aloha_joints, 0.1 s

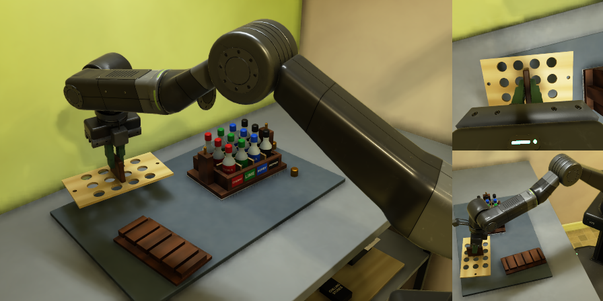R joints 25 69 30 -6 71 27, 730 -404 126, 13 -16 -98, -77 -63 0, 11. Torso joints 507. Base. Camera 396 431 621, 8 -87 -48, -100 -8 -2
[0.433, 1.197, 0.517, -0.100, 1.235, 0.475, 0.10, 0.507, 0.000, 0.000, 0.000]

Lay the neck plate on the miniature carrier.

[0.470, 1.120, 0.551, -0.083, 1.281, 0.414, 0.00, 0.507, 0.000, 0.000, 0.000]
